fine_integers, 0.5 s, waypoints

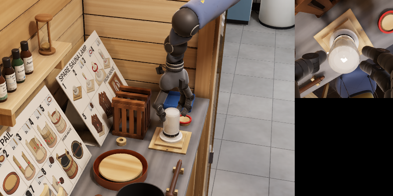R 760 -154 124, 0 1 -100, -45 -89 0, 63, tips 0 -43 176, 15 42 178, -15 42 178. Base. Camera 219 1205 1062, 36 -78 -52, -90 -43 2
76012,-15448,12431,-30505,7235,102,6282,0,-4330,17625,1517,4201,17823,-1517,4203,17833,0,0,0

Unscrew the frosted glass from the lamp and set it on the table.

76083,-15478,12404,-23201,21167,184,6329,0,-4279,17629,1517,4277,17826,-1517,4275,17836,0,-1,-2
